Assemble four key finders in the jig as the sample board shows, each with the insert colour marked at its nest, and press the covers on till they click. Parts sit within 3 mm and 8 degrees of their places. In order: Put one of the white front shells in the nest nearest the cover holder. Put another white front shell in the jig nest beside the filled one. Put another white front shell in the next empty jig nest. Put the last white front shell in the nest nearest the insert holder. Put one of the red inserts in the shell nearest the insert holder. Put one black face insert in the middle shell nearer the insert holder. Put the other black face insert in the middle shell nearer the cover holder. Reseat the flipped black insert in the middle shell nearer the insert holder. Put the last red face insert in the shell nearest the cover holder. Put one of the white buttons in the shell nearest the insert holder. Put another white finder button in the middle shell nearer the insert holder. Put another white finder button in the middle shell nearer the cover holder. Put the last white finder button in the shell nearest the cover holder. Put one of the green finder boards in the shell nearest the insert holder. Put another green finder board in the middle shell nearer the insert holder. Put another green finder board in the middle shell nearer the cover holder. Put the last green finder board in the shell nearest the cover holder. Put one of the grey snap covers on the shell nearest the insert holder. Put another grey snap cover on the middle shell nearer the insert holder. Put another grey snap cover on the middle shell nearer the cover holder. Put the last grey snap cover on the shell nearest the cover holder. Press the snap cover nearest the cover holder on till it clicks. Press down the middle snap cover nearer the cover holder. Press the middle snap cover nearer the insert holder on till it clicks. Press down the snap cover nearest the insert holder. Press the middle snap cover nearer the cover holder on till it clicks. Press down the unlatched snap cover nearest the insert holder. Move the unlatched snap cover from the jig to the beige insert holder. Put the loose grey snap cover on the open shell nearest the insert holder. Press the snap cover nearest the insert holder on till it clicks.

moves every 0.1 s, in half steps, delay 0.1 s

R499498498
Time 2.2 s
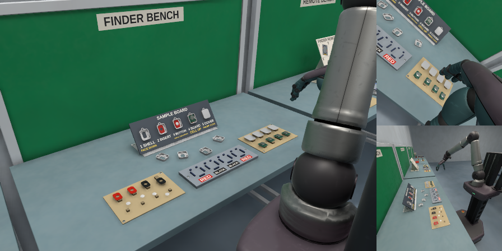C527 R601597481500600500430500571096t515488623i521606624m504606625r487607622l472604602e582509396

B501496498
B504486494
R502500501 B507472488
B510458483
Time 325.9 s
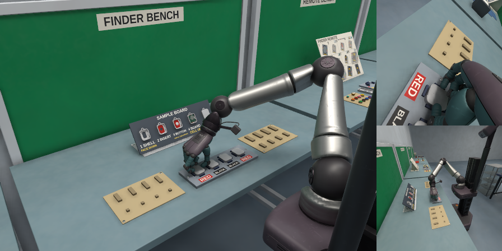C527 R505652460499600499420498440017t517524607i517568607m506544573r490540565l479539559e608570477

Ri501496499m500500497r500500497
Rm500500497r500500497l501501498
Rt501504499i501497500m500500497r500500497l500500498
R500500498i500498500m500500497r500500497l500500498
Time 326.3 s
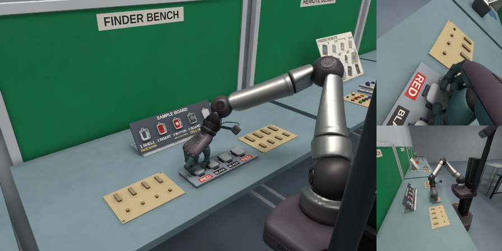C527 R505652460499600499420498440013t517526606i518564606m506544569r490540562l479540556e608570477

Rt501504499i500498500m500500497l500500498
Ri500498500m500500497r500501498l500501498
Rt500504498i500498500
Rt500504498i500498500m500501498l500501499
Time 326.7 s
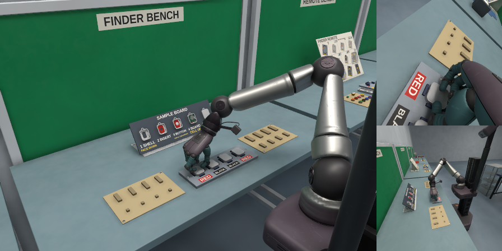C527 R505652460499600499420498440010t518528607i518562606m506544566r490540559l479540553e608570477

Rt500504498i500498500r500501499l500501499
R499498496
Rt500500499i500503501m500500502r500500501l500500501
Rt499494500i499510502m500500506r500499504
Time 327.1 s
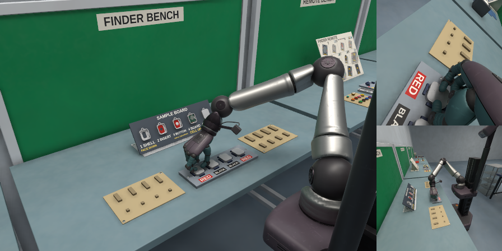C527 R505652461499600499420498440008t518529606i518560606m506545564r490541558l478541552e609570477

Rt498490501i498514501m500500506l500499504
Rt498490500i498513501m500500506
Rt499494500i498510501m500499505r500500502
Ri499503500r500500502l500500502
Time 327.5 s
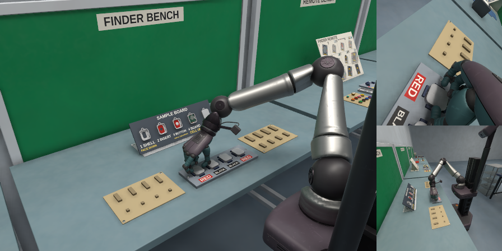C527 R505652460499600499420498440025t516519607i516574607m506544572r490540562l478540556e608570477

hold
Rt500501500i500498500r500500502l500500502
Ri500499500r500500503l501499502
Rl501499502
hold
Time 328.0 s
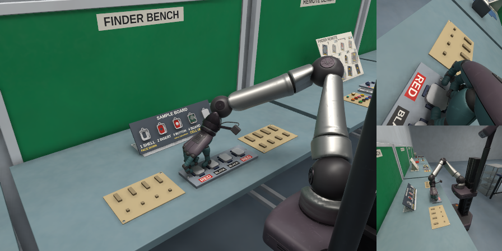C527 R505652460499600499420498440026t516519607i516575608m506543574r490540565l478540559e608570477

hold
R500500498502500498500
R499502496503500496500
hold
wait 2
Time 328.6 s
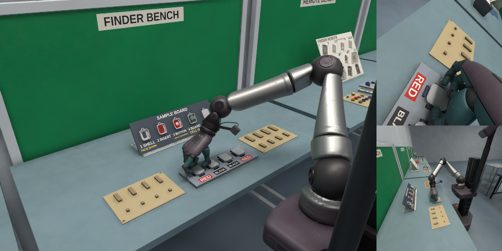C527 R505652460500600500420500440026t516519607i516575608m506543574r490540566l479539560e607569477

hold
Rt502511500i502489500
Rt500502500i500498500r500500499l500500499
Rt500502500i500497500r499500500l500499500
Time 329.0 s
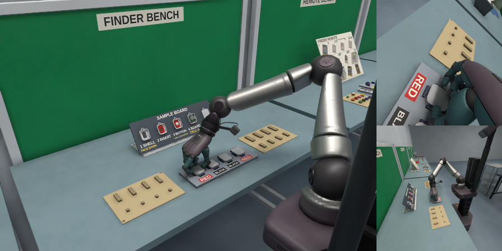C527 R505652460500600500420500440020t516522607i517570608m506543574r490540566l479539560e607569477

Rt500498499i500499499
Rt500500499i501495499m500500498r500500498l500500499
Rt500502499i501495499m500500497r500500497l501500497
Rt500503499i500496499m500500497
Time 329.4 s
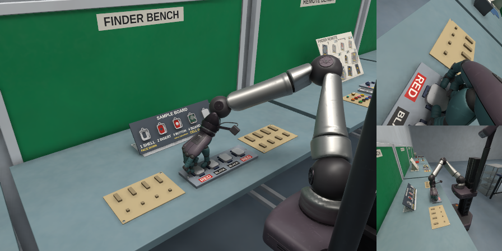C527 R505652460500600500420500440020t516521606i517568607m506543573r490540565l479539559e607569477

Rt500504499i500496499m500500497r500500497l501501497
Rm500500497r500500497
Rm500500497l500500498
Rm500500497r500500497l500500498
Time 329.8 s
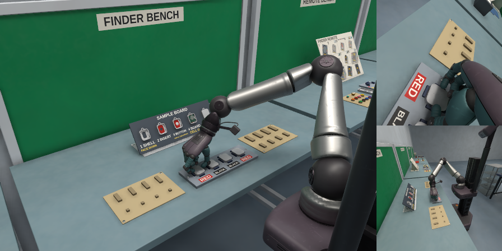C527 R505652460500600500420500440018t517522607i517568607m506543569r490540561l479540555e607569477

hold
Rm500500497r500501498l500501498
R500500498502500500500
hold
Rm500501499r500501499l500501499
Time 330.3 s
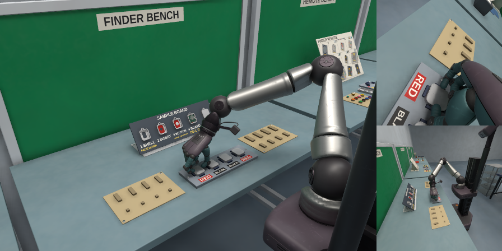C527 R505652460500600500420500440018t517523607i517568607m506544565r490541559l478540553e607569477

hold
hold
R500500498500500498500
R500498498
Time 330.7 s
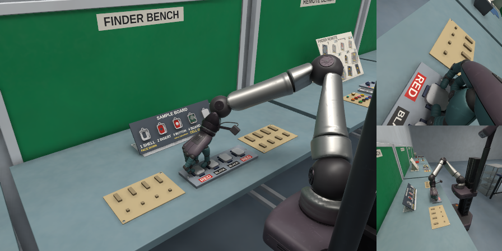C527 R505652460500600500420500440018t517523607i517568607m506544564r490541558l478541552e607569476

R498498498502500498500
R500496498
R500494498
R500494498500500500500
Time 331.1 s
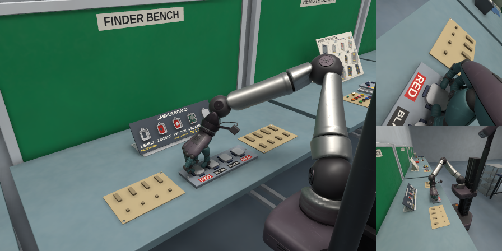C527 R505652460501600501420501440018t517523607i517568607m506544564r490541558l478541552e606568476

R500494498
hold
hold
hold
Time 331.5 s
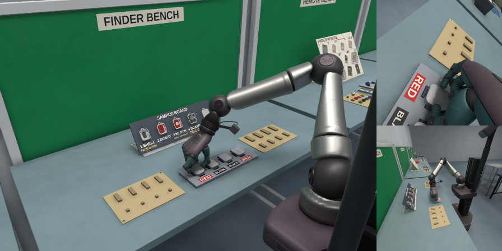C527 R505651460501600501420502440018t517523607i517568608m506544564r490541558l478541552e607568476

R500502498
R500504498500500502500
hold
R500504498t500502499i501497499r500501500
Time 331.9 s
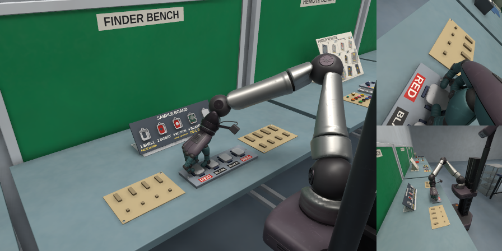C527 R505651460501600501420501440018t517523607i517568608m506544564r490541558l478541552e607568476

Rt500501500i500499500
Rt500499500i500501500r500499500
Rt499497500i499504500r500499500
Rt499496500
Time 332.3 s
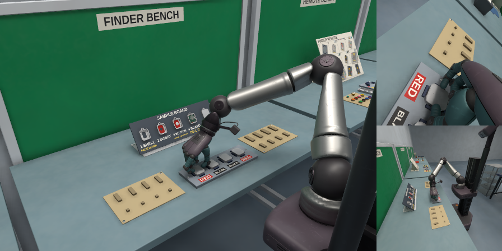C527 R505652460500600501420501440019t517523607i517568607m506544564r490542558l478541552e607568476

Rt499498500i499504500
Rt500500499m500499505r500500503l500499502
R502500500500500498500m500500506r500500504l501497503
R502498500502500498500i500501500m500500506r500499503l501499505
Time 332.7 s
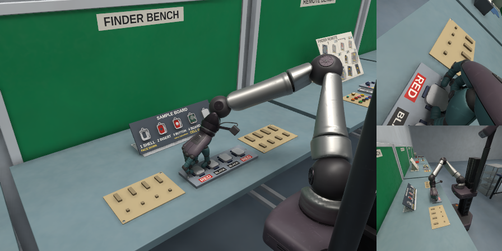C527 R505652460500600501420501440024t516519607i517572607m506544565r490541558l478541552e607568476

Rm500500505r500500502
R500498498502500498500r500500502l500500503
Rm500500503
Rr500500502l500500502
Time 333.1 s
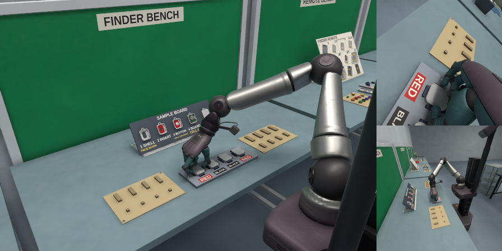C527 R505652460501600501420502440023t517520606i517573607m506544573r490541562l479539557e606568476

Rm500500501r500500502l500500502
Rt501505500i501495500r500500503
hold
Ri500495500
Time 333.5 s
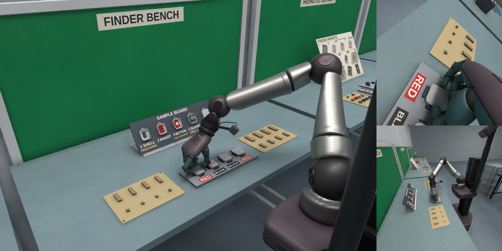C527 R505652460502600502420503440020t517522606i517571608m506544574r491541565l478539560e606567476

Rt499500500i500495500
Ri500499499
Rt500502499i501497499m500500497r500500497l501500498
hold
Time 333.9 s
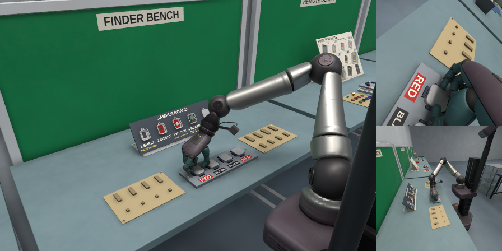C527 R505652460502600502420502440018t516523607i517568607m506544574r491541566l478539560e606567476

Rt501504499i501496499m500500497l501500497
Rm500500497r499500497l501500497
Rm500500497
Ri500496499m500500497r500500497l500500498
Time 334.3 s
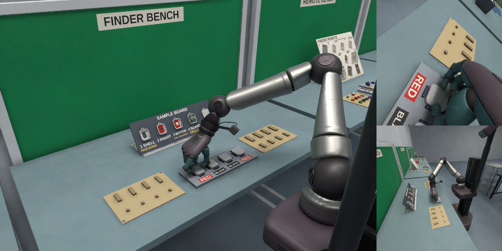C527 R505652460502600502420502440017t517524607i518568607m506544570r490540562l479539556e606567476

Rm500500497r500500497l500500498
hold
Rm500500497r500501498l500501498
hold
R502498500
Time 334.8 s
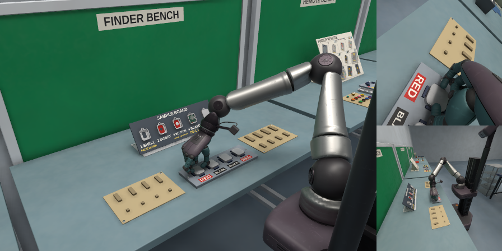C527 R505652460502600502420502440017t517524607i517568607m506544566r490541559l479540553e606567476

R502496500m500501499r499501499l500501499
R502494500
R500492498
R500492498
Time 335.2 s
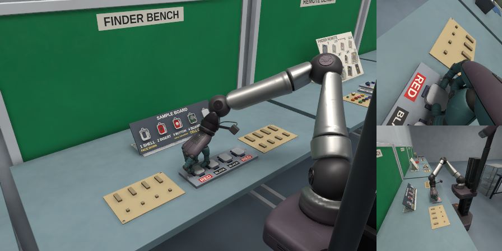C527 R505651460502600502420502440017t517524607i517568608m506545564r490542558l478541552e606567476

hold
hold
hold
R494488497
R485482494
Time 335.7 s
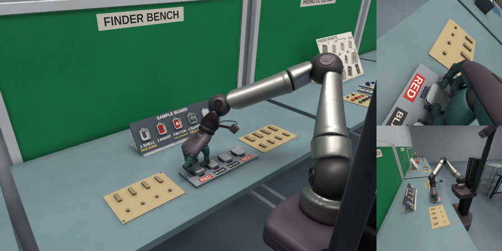C527 R505651460502600502420502440017t517524607i517568608m506545564r490542558l478541552e606567475

R459478488
R438482482
R418488479500498500500
R410494478
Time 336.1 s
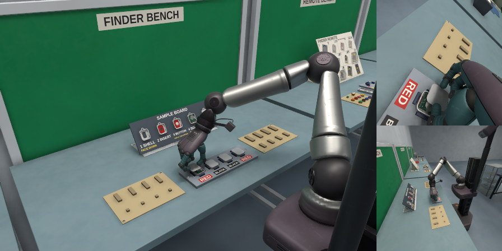C527 R500648459502600501420502440017t517524607i517568608m506545564r490542558l478541552e602566475

R406500477
R407504475500498502500t499503498i501495498
R407508475e409526510
R413514476t500504498
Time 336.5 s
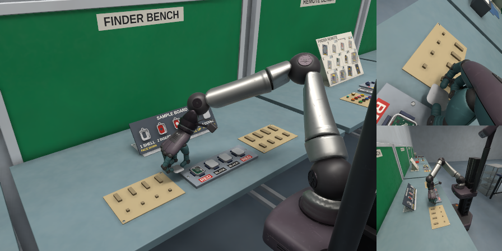C527 R485648455502600501421503439017t517524607i517568608m506545564r490542558l478541552e588567477

R428518481
R450520486
R473514492
R488508496
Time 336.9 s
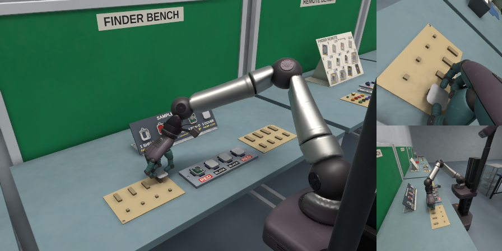C527 R473650452502600501421502439017t517524607i517568608m506545564r490542558l478541552e576571478

hold
hold
hold
R502498500500498500500
hold
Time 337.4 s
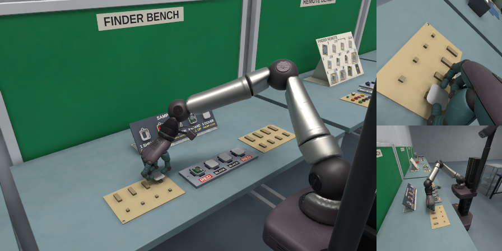C527 R471652452502600501421502439017t517524607i517568608m506545564r490542558l478541552e574572478

R502502500
R504510501
R504516501
R504516501
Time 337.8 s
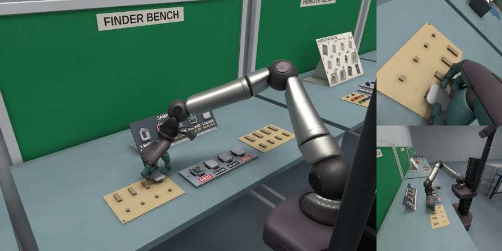C527 R471652452502600501421502438017t517524607i517568608m506545564r490542558l478541552e574573478

R502512500t500503499i500496499m500500501l500500501
Rt500499499i500501499m500499504r500500502l501499503
Rt499495500i499506500m500500506r501499506l500499503
R502500498t498493501i499508500m500500506r501498505l501498506
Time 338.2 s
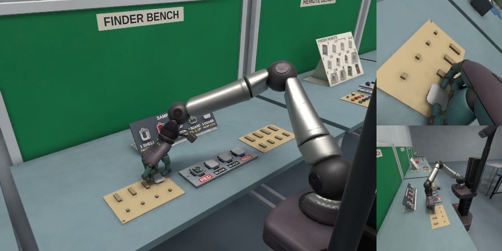C527 R471654452502600501421502438017t517524606i517568607m506544567r490542559l478540554e573574479

Rt500494500i499508500m500500506r500500502
Rt500497500r500500502
Ri500501500m500499503r500500502
Rr500500502
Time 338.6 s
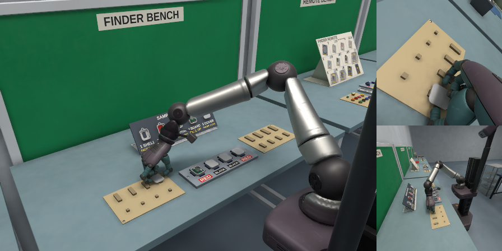C527 R471655452502600501421502438028t516517607i516577607m506544573r490541563l479539559e573574479

Rr500500502
hold
hold
hold
hold
R504498501
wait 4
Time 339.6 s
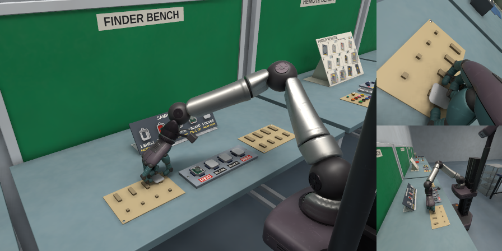C527 R471655452502600501421502438028t516517607i516576607m506543574r490540566l479539559e573574479

R502484500500498502500
R508468501497494504500
R533450509493482507500
R566440518489468508500
R603444530484458512500
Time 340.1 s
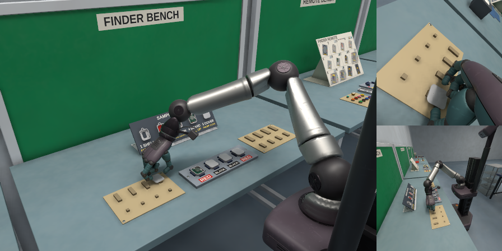C527 R472651452500600500423500436028t516517607i516576607m506543574r490540566l479539559e575573479

R626450536484454514500
R634462537482452513500
R630470535482452513500e604562533
R607480529482456511500e577560526
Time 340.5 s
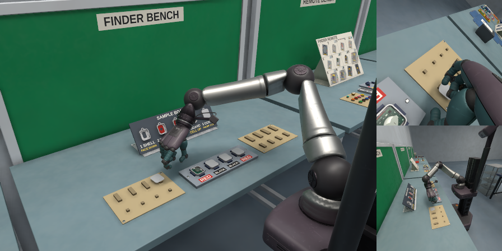C527 R489643457494600492440490421028t516517607i516576607m506543574r490540566l479539559e592579485

R579486523486462510500e551556522
R548492514491474507500e524538514
hold
hold
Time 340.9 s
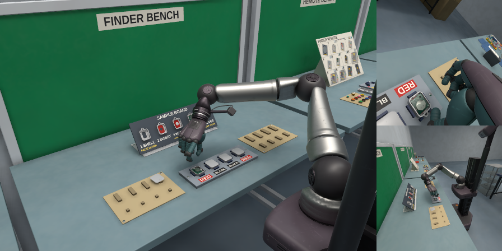C527 R503640461491598482459480411028t516517607i516576607m506543574r490540566l479539559e603588489

hold
hold
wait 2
Rt504502501i500503502m500500501
Rt527516503i500519507m499499515r500499507l500500502
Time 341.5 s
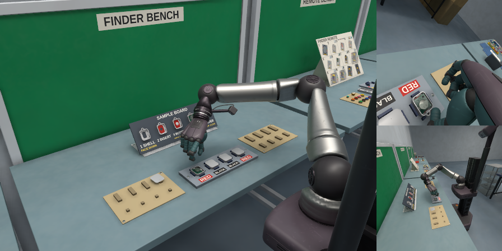C527 R504640461491598481461479410028t516517607i516576607m506543574r490540566l479539559e603589489

Rt547536496i502539506m497529545r498507532l499500515
Rt548554482i508555492m497582544r493547553l492522540
Rt525563469i508545484m499602514r491592533l482565537
Rt499554467i508527484m501577486r492592502l480580511
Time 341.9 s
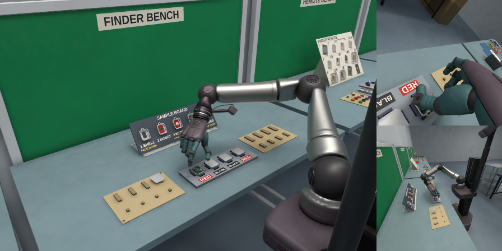C527 R504640461491598481461479410030t562548605i518616614m504571621r488548600l479540578e603589489

Rt485534480i505510491r499560478l485560487
Rt488513493i501499501m500507494r501521484
Rt494495506i494478519m499479513r502497502l499504496
Rt492478513i491448528m499432515r503456520l502481512
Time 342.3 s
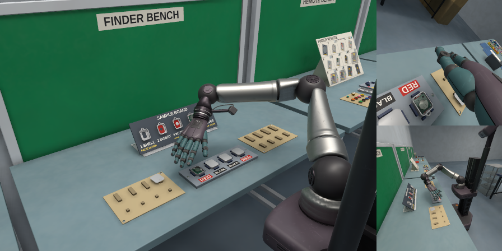C527 R504640461491598481461479410027t561602574i526641600m504647608r482642601l458619589e603589489

Rt482464513i492421520m501404482r506412503l513438510
Rt470456502i497434509m503423455r507412464l519423480
Rt472465494m502465453r505446447l515443459
Rt482477494i501487498m501493476r502485461l509480462
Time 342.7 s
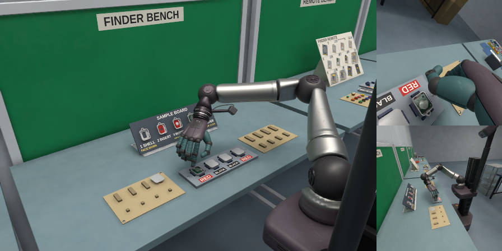C527 R504640461491598481461479410000t542569588i516566628m505551598r488556605l469559598e603589489

Rt492491497
Rt496496498
R500502500t497498499i500496499
R497510504t498498499i500496499
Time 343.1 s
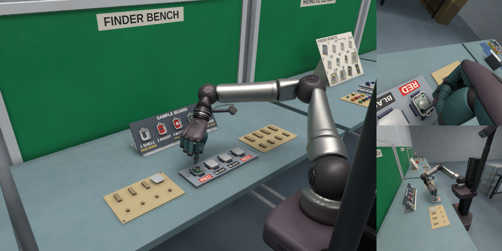C527 R504640461491598481461479410000t523546582i517552626m506544575r490541566l477538560e603589489

R495516505l500500499
R493522507500500498500
R495520505
hold
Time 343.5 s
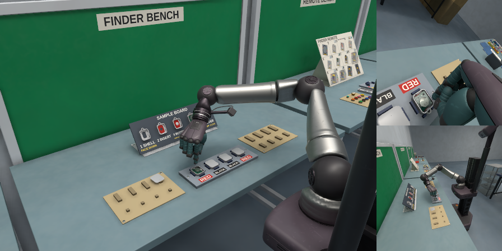C527 R503642462491598481461479410000t521544581i517549625m506544574r490541566l477539560e602590489

hold
hold
hold
R502506484
R502510472
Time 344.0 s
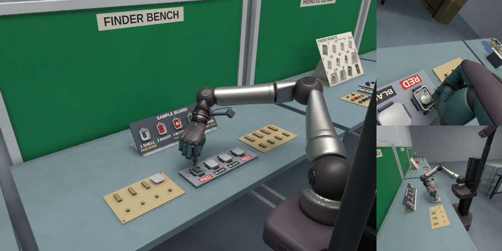C527 R503644462492598481461480410000t521544581i517548625m506544574r490541566l477539559e601591490

R505514468
R504514472500500502500
R505514483
R504510490
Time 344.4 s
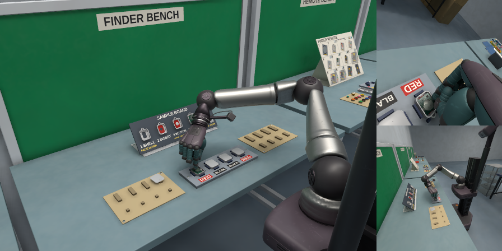C527 R503646458492598481461480410000t521544581i517548625m506544574r490541566l477539559e602591490

R503506496
hold
hold
hold
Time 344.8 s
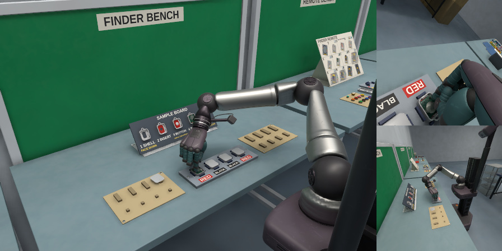C527 R503647457491598481461479410000t521544581i517548625m506544574r490541566l477539559e602591490

hold
R500500500
R500502500
R500504500
R502504498
R502504498
R502506498
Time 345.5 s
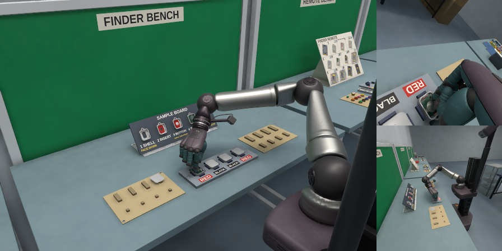C527 R503648457491598481461479410000t521544581i517548625m506544574r490541566l477539559e602592490

R500498498
hold
hold
hold
